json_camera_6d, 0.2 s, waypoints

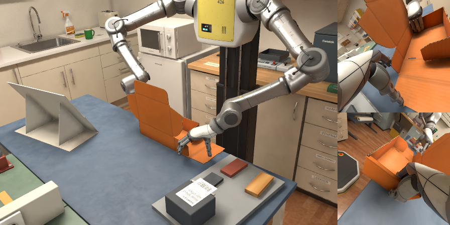R -99 69 1508, 0 87 49, 74 32 -59, 3, tips 17 40 133, 23 59 133, 7 59 135, -12 58 131. L 111 161 1255, -9 85 52, 99 12 -3, 104, tips 9 10 133, 25 -113 135, 6 -112 136, -11 -113 131. Base. Camera 1592, -6 -89 -45
{"right": {"position": [-0.099, 0.069, 1.508], "rotation": [0.670, -0.364, 0.647, 0.743, 0.324, -0.586], "gripper": 0.003, "thumb": [0.017, 0.040, 0.133], "index": [0.023, 0.059, 0.133], "middle": [0.007, 0.059, 0.135], "ring": [-0.012, 0.058, 0.131]}, "left": {"position": [0.111, 0.161, 1.255], "rotation": [0.087, -0.511, 0.855, 0.992, 0.123, -0.028], "gripper": 0.104, "thumb": [0.009, 0.010, 0.133], "index": [0.025, -0.113, 0.135], "middle": [0.006, -0.112, 0.136], "ring": [-0.011, -0.113, 0.131]}, "base": [0.000, 0.000, 0.000]}

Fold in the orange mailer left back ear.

{"right": {"position": [-0.098, 0.076, 1.515], "rotation": [0.671, -0.368, 0.643, 0.741, 0.328, -0.586], "gripper": 0.000, "thumb": [0.021, 0.071, 0.119], "index": [0.022, 0.049, 0.129], "middle": [0.006, 0.049, 0.130], "ring": [-0.011, 0.055, 0.130]}, "left": {"position": [0.138, 0.158, 1.267], "rotation": [0.167, -0.399, 0.902, 0.979, 0.177, -0.104], "gripper": 0.104, "thumb": [0.009, 0.010, 0.133], "index": [0.025, -0.112, 0.135], "middle": [0.006, -0.112, 0.136], "ring": [-0.012, -0.113, 0.131]}, "base": [0.000, 0.000, 0.000]}
